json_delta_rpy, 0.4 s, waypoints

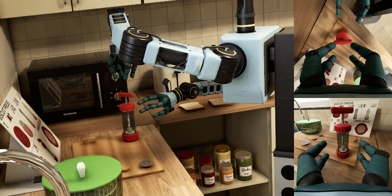R 444 67 116, 46 88 -13, 89 -46 0, 76, tips 19 -46 131, 19 46 131, -19 46 131, -19 -46 131. L 488 152 275, 0 0 -100, -98 20 0, 34, tips 19 25 131, 19 -25 131, -19 -25 131, -19 25 131. Base. Camera -326 1441 589, 47 -84 -26, -88 -46 -10

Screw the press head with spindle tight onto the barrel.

{"done": true}
